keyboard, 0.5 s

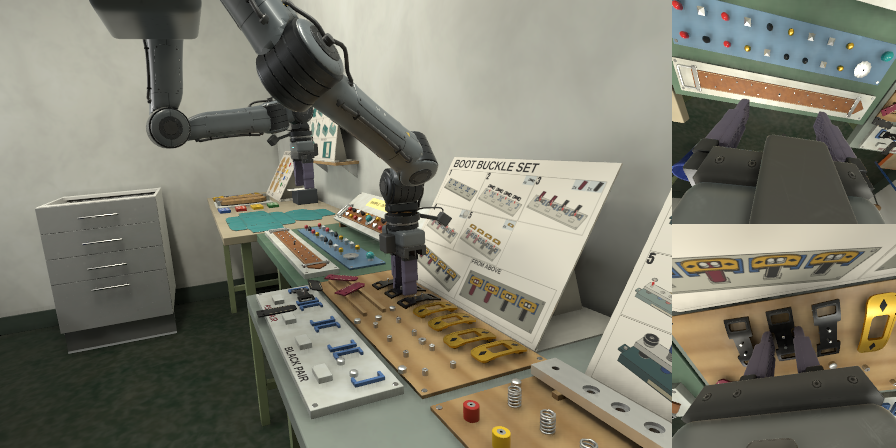R 121 309 844, 0 100 0, 35 0 -94, 29. L -103 128 1283, 0 100 0, 33 0 -94, 94. Base. Camera 1130, -1 20 98, 100 7 0

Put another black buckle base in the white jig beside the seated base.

R> a1 r6 x17
